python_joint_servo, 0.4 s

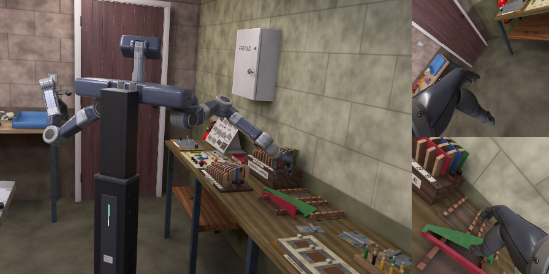R joints 18 94 115 90 -41 -55 -95, 393 -628 146, 11 -14 -98, 75 -63 17, 66, tips 15 6 125, 24 87 125, 6 88 125, -10 40 66, -21 39 60. L joints 107 59 -29 91 66 -109 -28, 221 610 289, -1 0 -100, -97 -26 1, 96, tips 15 12 123, 21 -106 124, 4 -106 125, -13 -107 122, -28 -104 102. Torso joints 671. Base. Camera -1428 -887 710, 91 34 -22, 37 -93 7
right.servo_j([0.313, 1.643, 1.999, 1.579, -0.715, -0.965, -1.657])
right.gripper.move(0.066)
right.move_thumb(0.015, 0.006, 0.125)
right.move_index(0.024, 0.087, 0.125)
right.move_middle(0.006, 0.088, 0.125)
right.move_ring(-0.010, 0.040, 0.066)
right.move_little(-0.021, 0.039, 0.060)
left.servo_j([1.862, 1.038, -0.510, 1.586, 1.149, -1.902, -0.490])
left.gripper.move(0.096)
left.move_thumb(0.015, 0.012, 0.123)
left.move_index(0.021, -0.106, 0.124)
left.move_middle(0.004, -0.106, 0.125)
left.move_ring(-0.013, -0.107, 0.122)
left.move_little(-0.028, -0.104, 0.102)
torso.move(0.671)
base.move(0.000, 0.000, 0.000)

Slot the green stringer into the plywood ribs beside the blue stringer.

right.servo_j([0.635, 1.446, 2.054, 1.310, -0.525, -1.172, -1.846])
right.move_index(0.024, 0.087, 0.126)
right.move_little(-0.021, 0.039, 0.059)
left.servo_j([1.862, 1.038, -0.511, 1.586, 1.148, -1.901, -0.491])
